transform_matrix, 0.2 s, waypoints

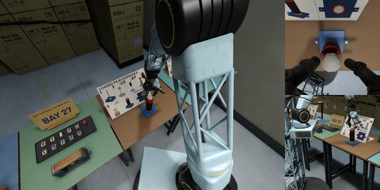R 560 246 1007, 1 0 -100, 65 -76 1, 52, tips 0 -39 176, 30 121 160, 0 36 178, -30 113 166. Camera 15 216 1709, 61 10 -79, 16 -99 0
matrix: 0.759 0.651 0.008 0.560 0.651 -0.759 -0.005 0.246 0.003 0.009 -1.000 1.007; gripper: 0.052; thumb: 0.000 -0.039 0.176; index: 0.030 0.121 0.160; middle: 0.000 0.036 0.178; ring: -0.030 0.113 0.166

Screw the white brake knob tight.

matrix: 0.413 0.911 0.001 0.558 0.911 -0.413 -0.004 0.247 -0.004 0.003 -1.000 1.008; index: 0.030 0.125 0.157; middle: 0.000 0.037 0.178; ring: -0.030 0.120 0.161
